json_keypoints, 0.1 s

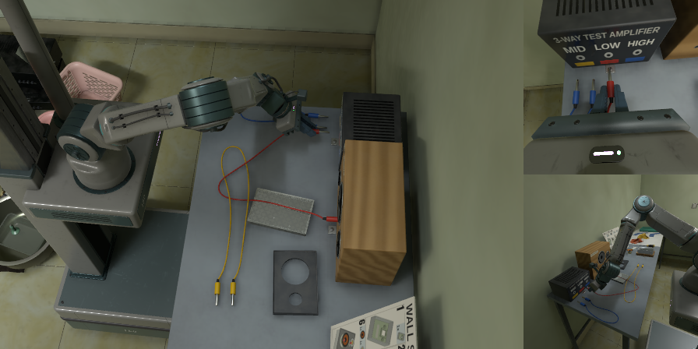R 595 207 855, 66 2 -76, 2 -100 0, 12. Camera 602 -754 2252, -8 50 -86, 99 11 -3
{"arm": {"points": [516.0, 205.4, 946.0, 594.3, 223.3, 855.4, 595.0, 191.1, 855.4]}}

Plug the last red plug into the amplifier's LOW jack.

{"arm": {"points": [518.5, 204.6, 944.2, 597.1, 216.7, 853.7, 597.6, 196.7, 853.7]}}
